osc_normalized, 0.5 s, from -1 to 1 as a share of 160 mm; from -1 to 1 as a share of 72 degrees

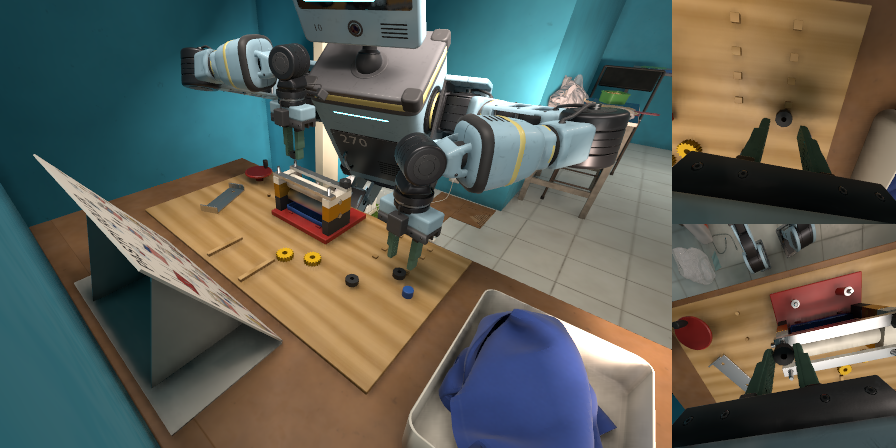R 385 -83 170, 0 0 -100, 18 98 0, 26. L 507 270 65, 0 0 -100, 31 95 0, 39. Base. Camera 1002 401 470, -72 -42 -55, -51 86 2

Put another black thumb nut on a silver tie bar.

[0.001, -0.003, -0.078, 0.000, 0.000, 0.000, 0.80, 0.000, 0.000, 0.000, 0.000, 0.000, 0.000, 0.29, 0.000, 0.000, 0.000]
